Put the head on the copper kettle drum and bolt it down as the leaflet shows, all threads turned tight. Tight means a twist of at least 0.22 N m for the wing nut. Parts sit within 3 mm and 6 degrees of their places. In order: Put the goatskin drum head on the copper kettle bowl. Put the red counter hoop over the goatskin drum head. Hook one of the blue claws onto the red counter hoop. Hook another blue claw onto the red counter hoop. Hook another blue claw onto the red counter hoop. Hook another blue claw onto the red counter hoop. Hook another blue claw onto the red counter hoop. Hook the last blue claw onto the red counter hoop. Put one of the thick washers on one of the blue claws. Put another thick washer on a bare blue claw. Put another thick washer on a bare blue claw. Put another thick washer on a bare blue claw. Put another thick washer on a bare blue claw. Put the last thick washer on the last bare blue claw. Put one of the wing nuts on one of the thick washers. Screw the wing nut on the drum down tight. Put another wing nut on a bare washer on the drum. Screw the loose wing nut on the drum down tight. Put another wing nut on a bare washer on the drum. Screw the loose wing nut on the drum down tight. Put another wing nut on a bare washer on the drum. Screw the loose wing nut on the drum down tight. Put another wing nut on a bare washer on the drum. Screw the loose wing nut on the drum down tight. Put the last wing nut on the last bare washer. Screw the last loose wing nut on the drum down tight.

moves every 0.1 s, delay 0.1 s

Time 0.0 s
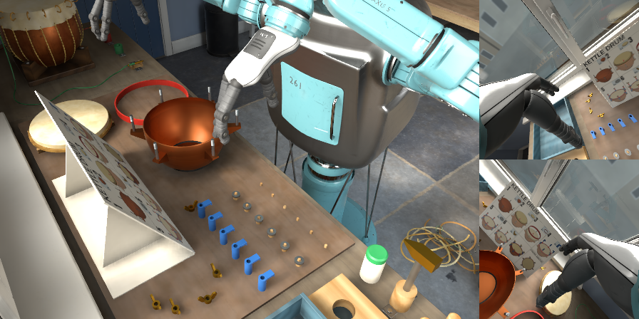C542 R432605485500600500429500430096t515488623i521606624m504606625e443595564 L502597386500600500571500571096t515512623i521394624m504394625e583579381

hold
B499497498
B498488494
B496476488
B494464481
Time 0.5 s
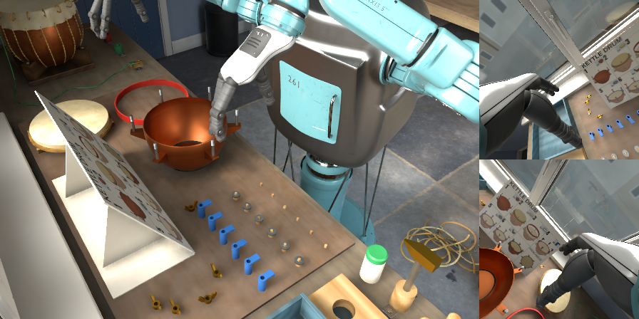C542 R430604489500600500428500431096t515488623i521606624m504606625e442595567 L500597389500600500572500570096t515512623i521394624m504394625e581579383

B492454476
B491447473
B489442470
B488439468
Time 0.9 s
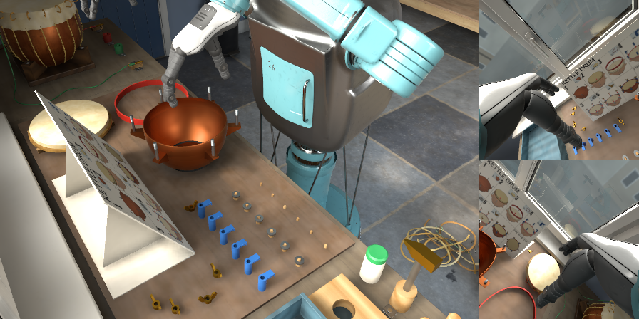C542 R417605518500600500423500436096t515488623i521606624m504606625e436595591 L478597413500600500577500564096t515512623i521394624m504394625e561579399

B488438467
B489439468
B490444470
B491450474
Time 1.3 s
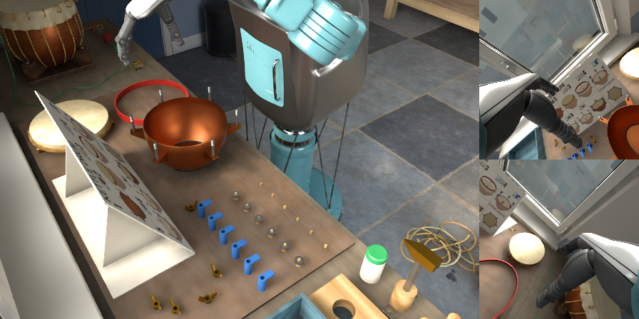C542 R403605557500600500417500444096t515488623i521606624m504606625e429595628 L454597447500600500583500556096t515512623i521394624m504394625e535579424

B492458478
B494468483
B497479489
B499491495
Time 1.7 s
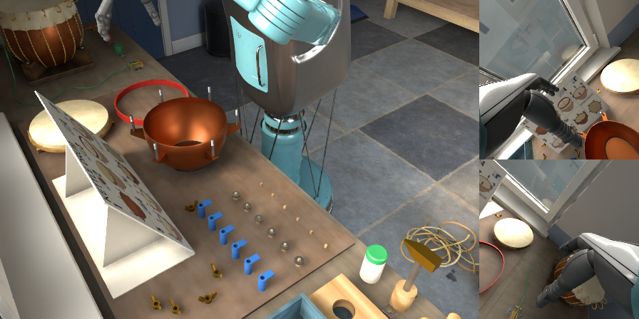C542 R397605583500600500414500450096t515488623i521606624m504606625e427595654 L440597469500600500586500551096t515512623i521394624m504394625e518579443

hold
hold
hold
hold
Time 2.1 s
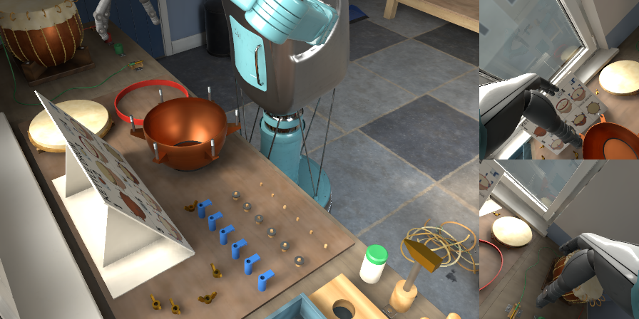C542 R397605583500600500413500450096t515488623i521606624m504606625e427595657 L440597469500600500586500550096t515512623i521394624m504394625e516579445

hold
hold
R495507494t500501501i500499501m500498500 L494507502t500499500i500501500m500502500
R489514486500499500500t500507501i500493501m500493500 L487515504500499500500t500493501i500507501m500507500
